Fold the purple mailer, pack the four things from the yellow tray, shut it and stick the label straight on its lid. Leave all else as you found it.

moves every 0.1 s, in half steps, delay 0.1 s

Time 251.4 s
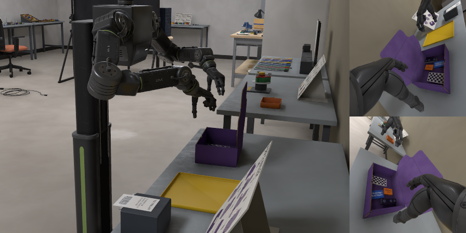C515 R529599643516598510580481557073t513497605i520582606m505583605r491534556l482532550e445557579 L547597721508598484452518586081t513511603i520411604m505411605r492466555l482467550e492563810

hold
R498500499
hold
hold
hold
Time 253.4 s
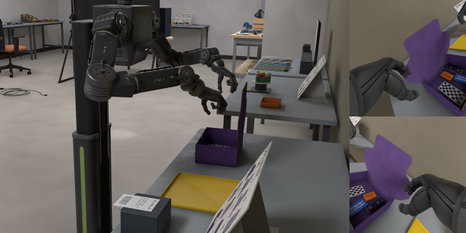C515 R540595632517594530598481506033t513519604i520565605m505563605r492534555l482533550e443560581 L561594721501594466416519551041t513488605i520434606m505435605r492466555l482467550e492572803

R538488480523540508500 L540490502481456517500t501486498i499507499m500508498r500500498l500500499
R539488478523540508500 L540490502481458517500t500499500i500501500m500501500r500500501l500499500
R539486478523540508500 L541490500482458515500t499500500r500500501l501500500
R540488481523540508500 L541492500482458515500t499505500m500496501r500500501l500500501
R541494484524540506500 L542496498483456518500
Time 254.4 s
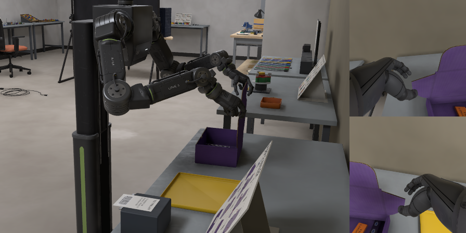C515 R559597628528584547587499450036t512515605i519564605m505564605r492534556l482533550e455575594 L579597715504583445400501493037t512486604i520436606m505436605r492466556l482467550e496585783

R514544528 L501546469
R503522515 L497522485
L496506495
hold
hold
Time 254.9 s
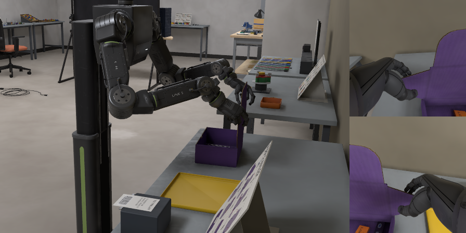C515 R562604633528584547586500449036t512515605i519564605m505564605r492534556l482533550e458580600 L580604710506583444400500490037t512486604i520436606m505436605r492466556l482467550e495588776

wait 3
R500498500 L499498502
hold
hold
R499498502
hold
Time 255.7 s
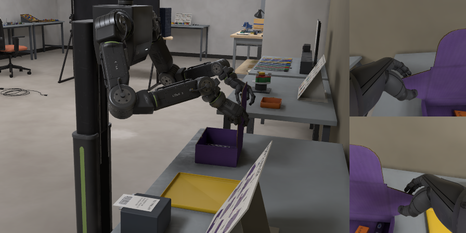C515 R562605633528584547586500449036t512515605i519564605m505564605r492534556l482533550e458580600 L581605710506583444400500490037t512486604i520436606m505436605r492466556l482467550e496588776

hold
R497498501t500505500i500495500m500495500 Lt500495500i500506500m500505500
hold
Rt500505500m500495500 Lt500495500i500506500m500505500
Rt500505500i500495500m500495500 Lt500496500i500506500m500505500
Rt500504500i500495500m500495500 Lt500496500i500506500m500505500
Rt500504500m500495500 Lt500496500i500506500m500505500
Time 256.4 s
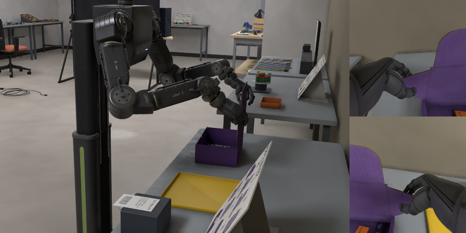C515 R562604633528584547586500449025t513521605i519558605m505558605r492534556l482533550e458580600 L581604710506583444400500490026t513480605i520443606m505442605r492466556l482467550e496588776

Rt500504500i500495500m500495500 Lt500496500i500506500m500505500
Rt500504500i500495500m500495500 Lt500496500i500506500m500505500
Rt500505500i500495500m500495500 Lt500496500i500506500m500505500
Rt500505500i500495500m500495500 Lt500495500i500507500m500505500
Rt500505500i500495500m500495500 Lt500495500i500506500m500506500
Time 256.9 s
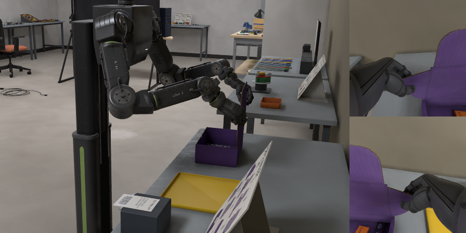C515 R562604633528584547586500449011t513527605i519551605m505550605r492534556l482533550e458580600 L581604710506583444400500490012t513475605i520452606m505449606r492466556l482467550e496588776

Rt500505500i500495500m500495500 Lt500495500i500505499m500501500
Rt500505500i500495500m500494500 Lt500495500
Rt501507498i500497499m500496498 Lt500495500
Rt503522490i498491495m499490493r500500498l501500498 Lt500498499i499502499m500502499
Rt505534479i496486491m499484488 Lt502485494i497510496m499509496r500500499l501500498
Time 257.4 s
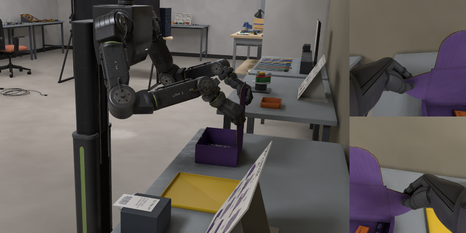C515 R562604633528584547586500449001t513531605i520544605m505546607r492534556l482533550e458580600 L581604710506583444400500490002t513469605i520457606m505451606r492466556l482467550e496588776

Rt506536476i496484491m499481487r500500497 Lt504472485i495517492m499516492r500500497
Rt506535478m499480488l501500498 Lt506464477i493521489m498518489
R496496498503504499500t506534478m499480487r500500498 L498498499l501500498
R496498495504508497500r500500498l500500498 L499498497i493520488r500500498
R493498496504512497500r500500498l500500498 L497498496498496499500i493521488r500500498l500500498
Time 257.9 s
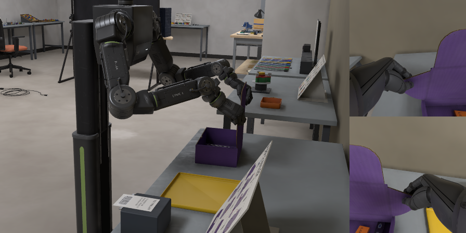C515 R562605633528583547586500449000t512534604i520542604m505545605r492534552l483533547e458580600 L581605710506583444400500490000t512466604i520458605m505455605r492466553l483467548e495588776

R488498500505516496500 L492498498498490499500t506466478r500500498l500500498
R485498503505520496500r500500498l500500498 L486498501496484498500
R483498506505522496500 L481498501495480497500r500500498l500500498
R482498508503522495500 L479498500493478496500
R483498511503522495500t507534478r500501498l500501499 L479500500493478496500
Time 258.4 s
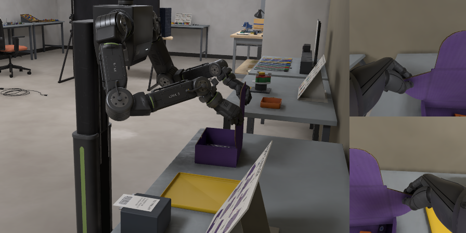C515 R561604632536581546579500439000t512535603i520542604m505546605r492533550l482533545e455583603 L579604710510582444401501483000t512466604i520459605m506454605r492467551l482467546e493590774

R483500514504522493500 L479500497493478496500t507466478m497517489r500499498l500499499
R485500515506522494500e485522531 L480500496493478496500
R484500516506522494500e487520532 L479500493493478496500
R486498517506522494500t509533479m498479486r500501499l500501499 L480500491493478496500
R487500520504522493500 L479500488493476496500t509467479m497519489r500499499l500499499
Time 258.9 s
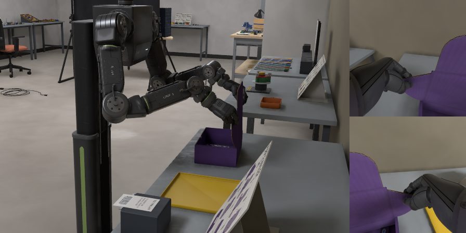C515 R558604634546578541568498427000t510535603i519542604m505546605r492534548l482534544e451588609 L576604710522579442406502467000t511465603i520459605m506454605r492466548l482466544e485594769

R487498523504524493500 L478500486493476496500
R487500527504524493500 L477500483493474496500e468514459
R488498530505526491500 L477500480492474493500e473510467
R491500534505528491500t511531480i496482490m498478485r499501500 L477502476492472493500t511469480i493523487m497520488r499499499e479508472
R492500535504532489500 L474502472491468491500e481506471
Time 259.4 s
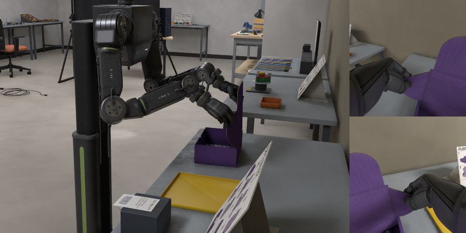C515 R555604636557575534554497416000t511536603i520544605m505546605r492535547l482535543e448593618 L573604709535576444413503450000t510464603i520457606m506454605r492465547l482465543e478597762

R493500537504534489500t508532479i495479488m498481488 L477500471491466491500e485504469
R493500537502536488500 L478500470491466491500i492525485m498517489e489504466
R496500537501534489500m499483489 L481500469491466491500e491504458
R499500536501534489500 L482500470494466490500e488504448
R501498530503526490500 L487500474495472493500i491527485m499514492
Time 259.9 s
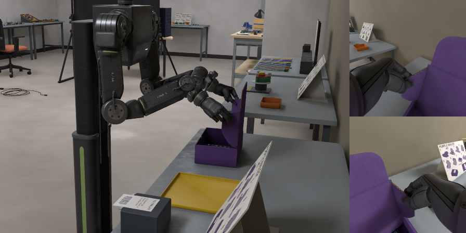C515 R554604642569570519531495405000t515534604i520545605m505543604r491536547l482535543e447598634 L569605704552570451429505430000t514465603i521455606m505457604r491464547l482465543e474598756

Rt504533479m499485490 L492498482497484494500
Lt504466479i491528484m499512493
hold
R500500509500498500500
R500500509t502533479
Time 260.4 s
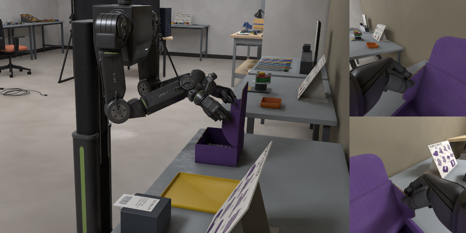C515 R555604644574567511519495402000t516534604i520545605m505543604r491536547l482535543e448598642 L568605702561567458439506421000t516466604i521454607m505458603r491464547l482465543e472599750

hold
hold
R491504511501496498500 L488504493t502466479m499511494
R482510515500496496500 L478508495
R469516519 L464516499497504496500
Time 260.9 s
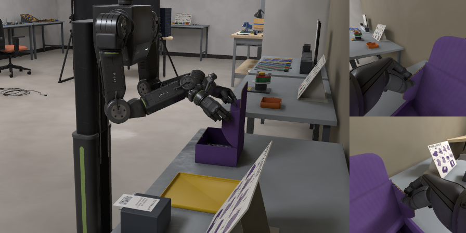C515 R554605644574567510518495402000t516534604i520546605m505543604r491536547l482535543e448598642 L568605702561567458439506421000t516466604i521454607m504458604r491464547l482465543e472599750

R459520521501496494500t501533479m499485491 L457520504497504494500t502466479i491527485m500510494
R453528522501496494500 L451528505497504494500
R452534521499496493500e447498493 L449536506498504495500e456498530
R453542520499496493500e448496492 L450542504498504495500e468496542
R454546521e450496491 L452546503498504495500t501467479e481496551
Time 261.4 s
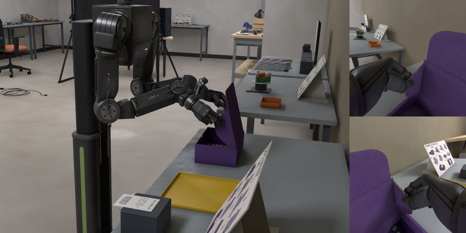C515 R545609647577563509518493402000t515535603i520546605m505544605r491536547l482535543e438599643 L559610704564564457439508421000t516466604i522454607m505457604r491464547l482465543e463599754

R458552518500496496500e461494480 L457552504497504496500e491494554
R463554518500496496500t501532480e471494470 L461554504497504496500e489494544
R466558516500496496500e477494471 L467556502497504496500e487494532
R473558512500496496500e480494482 L472556501497504496500e485496519
R480556512e483496493 L479554497497504496500t500467479i491527485m499510494e487496511
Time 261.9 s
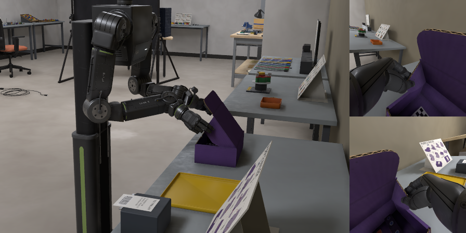C515 R537619649580559509517490402000t515535603i520547605m505544605r491536547l482535543e430597639 L551620706567559456440510421000t516466604i522454607m505457604r491464547l482465543e459598763

R485550510501496498500e488496498 L483550498499504497500
R492536507t500532480i494476487e495498497 L489536494
R497522505 Lt500467480i491528484
R500510504501496503500
hold
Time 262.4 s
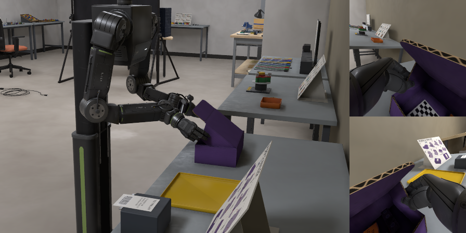C515 R534626650582557508517490402000t515534604i520547605m505543605r491536547l482535543e427597638 L549627707569557456440511421000t515466604i521453607m503458604r491464547l482465543e457597765

L500504496
Rt499532480
Rt498518492i497487494m500492495 Lt497473485i492525487m501506497
Rt501500500i500499500m500500501 Lt495478489i493523489m501503498
Rt500499500i500501500m500501500 Lt494481491i494521490m501501499
Rt500499500i500502500m500502500 Lt494484493i494519492m501499501
Rt499499499i499501499m500503499 Lt494486494i495518493
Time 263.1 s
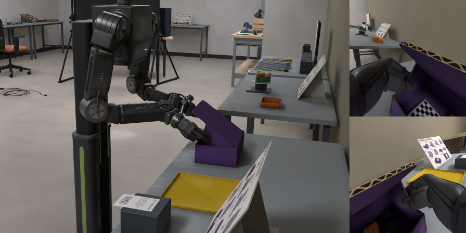C515 R534626650582557509518490402002t516532604i521549606m505544605r491536547l482535543e427597638 L549627707569557455440510421000t514467604i521454607m505457604r491464547l482465543e457597765

Rt499497500i499501500m499503500 Lt495487495i495517493m501499501
Rt498491500i500507499m499509500r500500501l500499502 Lm500499500
Rt498486501i500513499m500514501r500498505l501498503 Lt497487495i496514494m499505496
Rt498482501i500519498m501518501r500499504l501499504 Li495511495
Rt499481500i499523497m501519500 Lm500504497
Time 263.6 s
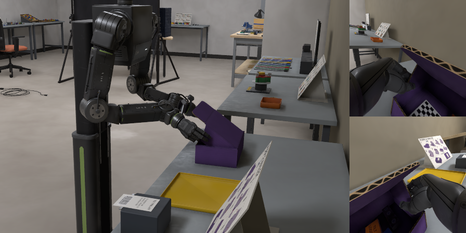C515 R535626651581558510519490402023t514522604i520560605m505556605r491535550l482533545e427597638 L549627706568558455440510421000t514470605i522456606m505459603r491464547l482465543e457597765

Rt499481500i499518500m500519500r500500502l500500501 Lt496486495i495512495m501500500
Rt500484500i500511501m500516500l500500501
Rm500510500r500500502l500500501 Lm500500501
Rt500495500i500500501 Lt496487495i496513495
Rr500500502l500500501 Lm499501500
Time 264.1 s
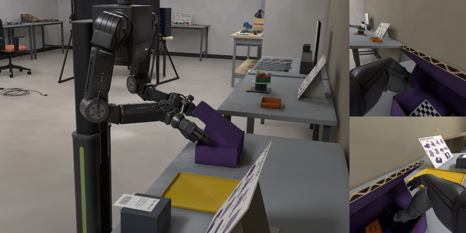C515 R535626651581558510519490402070t513498605i520582605m505580606r491535553l482533548e427597638 L549627706568558455439510421000t513469605i520455606m506459603r491464547l482465543e457597765

Rl500500501
Rl500500501
R497500501
R485498503r500499501l501500501
R464494507
R444488499499494502500
R437482477498484508500l500499501
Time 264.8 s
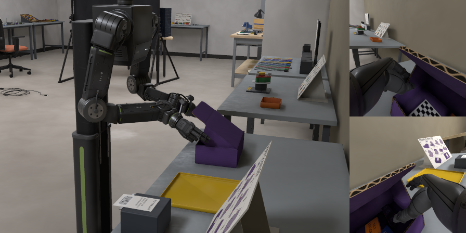C515 R531626651581558510519490402071t513497605i520581606m505581606r491534556l482533550e425596638 L549627706568558455439510421000t513470605i519456606m505459603r491464547l482465543e457597765

R442480452495472513500e445460401
R458480431494464515500e461448371
R473476428493458517500
R487468436491456516500
R500454454489456512500
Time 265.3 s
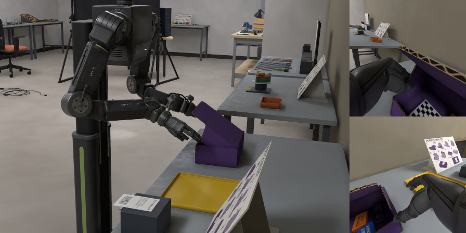C515 R521622641571566525541490409071t513498605i520581606m505581606r491533556l482532550e415588618 L549627706568558455439510421000t513469605i519456606m505459603r491464547l482465543e457597765

R513440477487456507500 Li498512495m500501499
R524428497486456504500
R535420510486456501500e558444416
R540418518484454500500
R541416520485454498500
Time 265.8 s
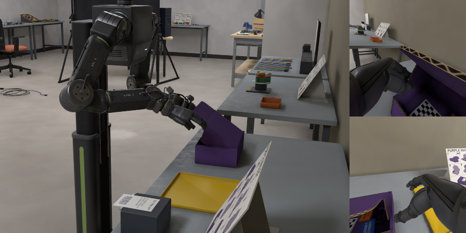C515 R525609638557572539568484428071t513498605i520581606m505581606r491533556l482532550e421575596 L549627706568558455439510421000t513470605i522456606m505459603r491464547l482465543e457597765

R540418527485454498500
R539424537482456499500
R540436556480458498500
R539450579477458496500
R538464601474460497500
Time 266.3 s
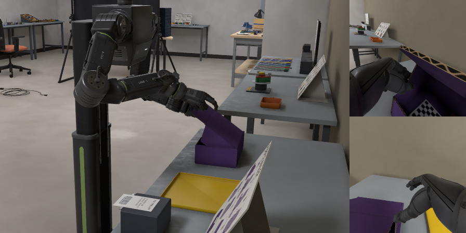C515 R533594646544578545587476456071t513498605i520581606m505581606r491533556l482532550e436566585 L549627706568558455439510421000t513470605i522456606m505459602r491464547l482465543e457597765

R535478620472462496500e606548545
R533486630471464498500 Lt497487495
R533492635470464497500
R533494635468464496500
R533500635465468497500
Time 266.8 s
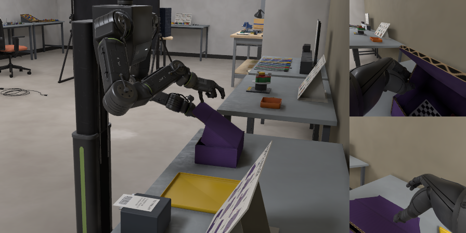C515 R541590670534586539594469487071t513498605i520581606m505581606r491533556l482532550e457576595 L549627706568558455439510421000t514470605i522456606m505460602r491464547l482465543e457597765

R531506634463470496500e614520600
R530510633461474497500e611510605
R522510608467478498500
R512504569479488497500
hold
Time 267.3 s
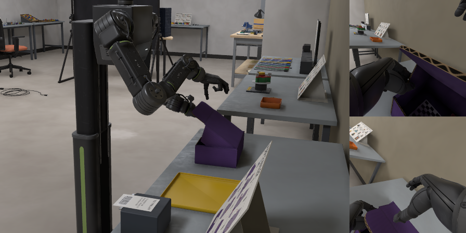C515 R547592696530593521593467514071t513498605i520581606m505581606r491533556l482532550e480580615 L549627706568558455439510421000t514470605i522456606m505460602r491464547l482465543e457597765

hold
hold
R498500499 Lt498489497i496509497
Lt499497499i499503499
Lt500501500i500499500m500499500
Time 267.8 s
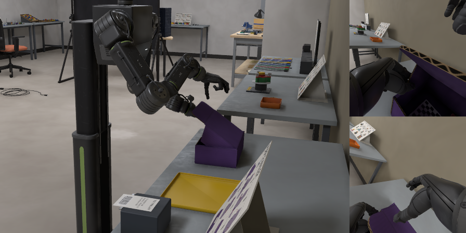C515 R547592697530593520593467515071t513498605i520581606m505581606r491533556l482532550e483580618 L549627706568558455439510421000t514470605i521456606m505460602r491464547l482465543e457597765

Lt500501500i501498500m500498500
Lt499502500i500497500m500497500
Lt499502500i501494501m500497501
Lt499505499i501491500m500493501r500501501l500500501
Lt499509499i501482498m500487502l500500502
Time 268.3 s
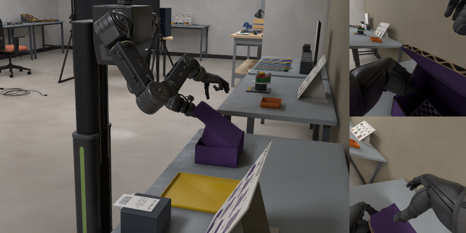C515 R548592697530593520593467515071t513498605i520581606m505581606r491533556l482532550e483580618 L549627706568558455439510422006t514474605i521454607m505457603r491464547l482465543e457597765

Lt499510500i499482498m500485502r500500504l500501503
Lt499506500i499489499m500488502r500501503l501502505
Li498497500r500501506l501501503
hold
Lr500500504l500500501
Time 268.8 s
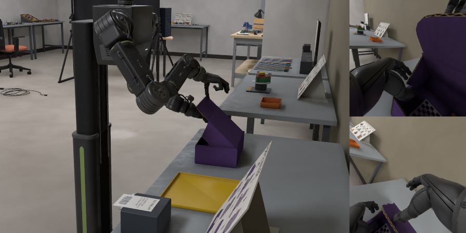C515 R548592697530593520593467515071t513498605i520581606m505581606r491533556l482532550e483580618 L549627706568558455439510422031t512483605i520438605m505440605r491466552l482467548e457597765

Li500501500m501499500l500500501
Ll500500501
Ll500500501
L493498501
L473496508
L454492518500502500500l501500501
L449488534507510504500
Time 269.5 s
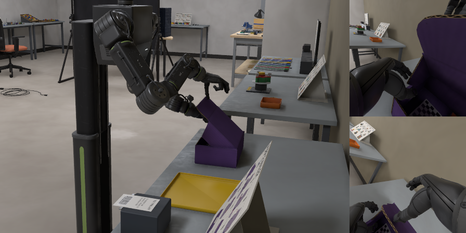C515 R548592697530593520593467515071t513498605i520581606m505581606r491533556l482532550e483580618 L548627706568558455439510422032t512483605i520439605m506439605r491466555l481467549e456597765

L461484549514522508500
L484484558519532511500e513468601
L503484557523538513500e537462607
L512486552524540511500
L515488547523542508500
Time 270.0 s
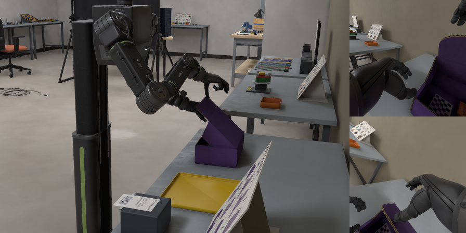C515 R547592697530593520593467515070t512498605i520581606m505581606r491533556l482532550e483580618 L541625716557566451427513433032t512483605i520439605m506439605r491466555l482467550e454591781

L513490539521542503500
L510490531521544500500
L507490524521544495500
L506492522520544493500
L504494518518544492500e548444558
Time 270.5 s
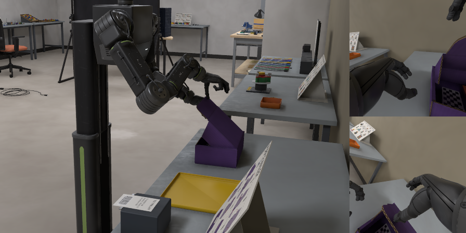C515 R548592697530593520593467515070t513498605i520581606m505581606r491533556l482532550e483580618 L544623724539576448410520462032t512483605i520439605m506439605r491466555l482467550e465581800

L505494516516544491500e546444553
L503494515517544489500e546444546
L504494514517544489500
L502494513516544488500
L505494512516544488500
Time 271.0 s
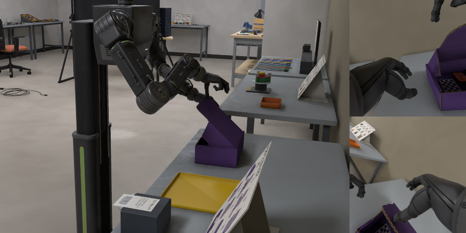C515 R548592698530593520593467515071t513498605i520581606m505581606r491533556l482532550e483580618 L544622727528580447405530495032t512483605i520439605m506439605r491466555l482467550e474569810

L503496511514544487500
L503498511514544487500
L501502510512546486500
L502502508512546486500
L501504507510546485500
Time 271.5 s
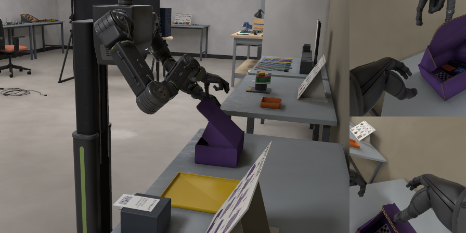C515 R548592698530593520593467515070t513498605i520581606m505581606r491533556l482532550e483580618 L545622730518584449412537529032t512483605i520439605m506439605r491466555l482467550e480561815

L501506507510544485500
L501508507508544486500
Rt500499500 L502510505506544485500
L501514503504546484500
Rt500499499 L501516503502546483500
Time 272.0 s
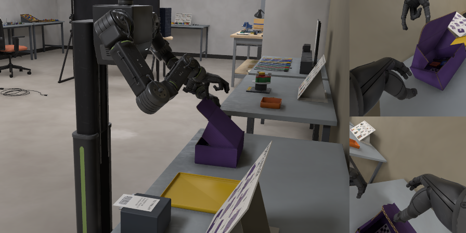C515 R548592698530593520593467515070t513498605i520581606m505581606r491533556l482532550e483580618 L546624731511586450431543558032t512483605i520439605m506439605r491466555l482467550e481561815

L501520503501546482500
L501522503500546484500
L500524500498546483500
Rt500500501 L501524498497544485500
L499524497497544485500
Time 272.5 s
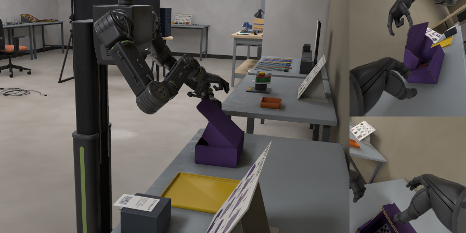C515 R548592698530593520593467515071t513497604i520581606m505581606r491533556l482532550e483580618 L546628732504585447460549577032t512483605i520439605m506439605r491466555l482467550e483568809

L499526497497544485500
L501526498497546485500
L501526498495546484500
L501524498496546482500
Rt500499499 L499524497497544485500
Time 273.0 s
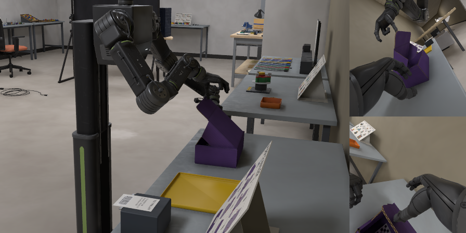C515 R548592698530593520593467515071t513498605i520581606m505581606r491533556l482532550e483580618 L546634732496583445493555583032t512483605i520439605m506439605r491466555l482467550e491574801

L499516497500530488500
hold
L498500499
hold
hold
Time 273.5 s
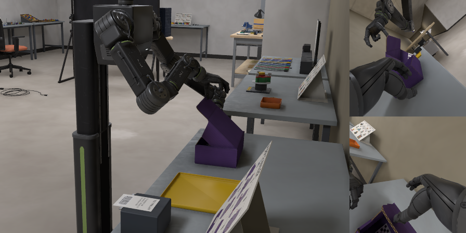C515 R548593697530593520593467515071t513497604i520581606m505581606r491533556l482532550e483580618 L547637732491583445513556582032t512483605i520439605m506439605r491466555l482467550e497577795

L498498499500500500500
hold
Rt500500501
hold
hold
R496500498 L497500496
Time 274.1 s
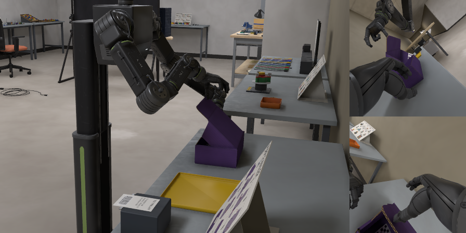C515 R548592698530593520593467515071t512498605i520581606m505581606r491533556l482532550e483580618 L547637732491583445513556582032t512483605i520439605m506439605r491466555l482467550e497577795

hold
R497500496t500500499
Rt500499499
hold
hold
hold
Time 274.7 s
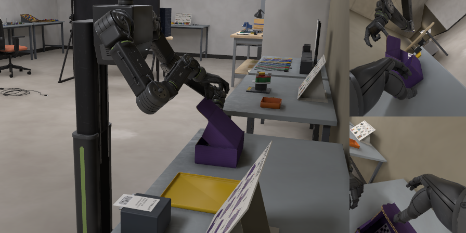C515 R548593697530593520593467515071t512497604i520581606m505581606r491533556l482532550e483580618 L547638731491583445513556582032t512483605i520439605m506439605r491466555l482467550e497577795

Lt504498500i500497500m500499500
Lt524486498i501483500m500490502r500501506l500501501
Lt541469488i502459491m499473502r499494527l500500514
Lt540453474i502451481m499446490r496461545l493483533
Lt518447463i501461479m498446481r494423529l486447531
Lt495455466i500481487m498466484r495422503l481433509
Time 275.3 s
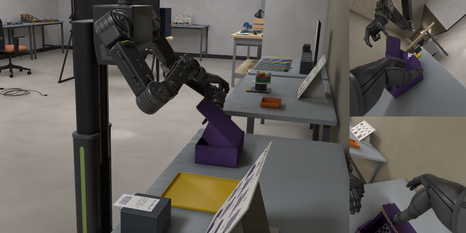C515 R548593697530593520593467515071t512497604i520581606m505581606r491533556l482532550e483580618 L547638731491583445513556582039t558448589i522395594m505399605r489449595l481461575e497577795

Lt490475480i500492493m499484487l489447490
Lt494490491i500495495m500493493l496478488
Lt494496498r500492492l502493493
L500512488l501496496
L506536473m500499499r500496496l501497497
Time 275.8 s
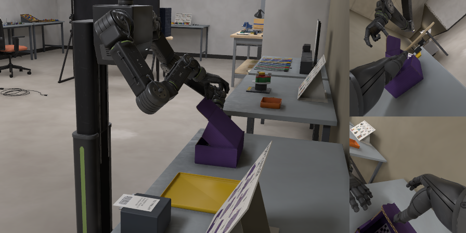C515 R548593697530593520593467515071t512497604i520581606m505581606r491533556l482532550e483580618 L547638731491583445513556582025t549414562i522379582m504372586r485381585l466399574e497577795

L506548453t498500501
L498544433t500500501
R489508496498500499500 L490536431
R472526493494502499500 L484540441
R459546496488506498500 L489536462
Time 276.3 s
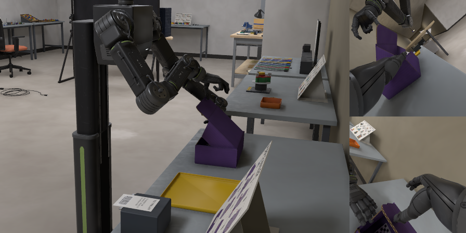C515 R547593697530593519593467515071t513498604i520581606m505581606r491533556l482532550e482580618 L547646721491583445513556582025t547413563i522379581m504371586r485378582l467397572e500582785

R457558499484508496500 L491524479r499500500
R466566504482506495500t500499500 Li500501501
R479572505484506496500e481518514 Li500503503r500502502
R498576499489504499500 Lr500503503
R516574493 L497506496504500500500i501504504m499500501r501503504
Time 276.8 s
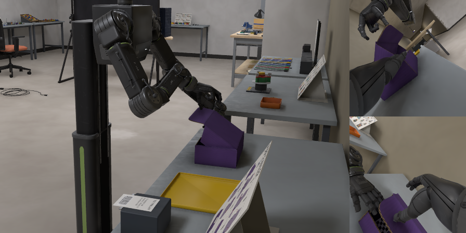C515 R540605697533594507593466515070t513498605i520581606m505581606r491533556l482532550e477585620 L546650717491582444513557581026t547413563i522377579m504372586r485376579l467397572e500584781

R531566490t499499500 Li501502503
R540554486498500499500 Li501502503m499500500
R532534488 Li501503503m499500500r500505505
R507510495 Li501504505m499500500
R486486501 Lm499501501r501505506
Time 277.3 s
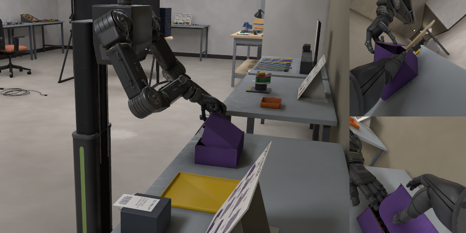C515 R546617696532594505593467515073t514495604i520581606m505581606r491533556l482532550e476586621 L546650717491582444513557581026t547413563i522378579m504370585r485376579l467397572e500584780

R472468505t498502501 Lr500504505
R475464504 Li501505506
R483474502t497503501 Lm498502502r500505506
Rt498503500 Lr500506506
Li501506507m499502502
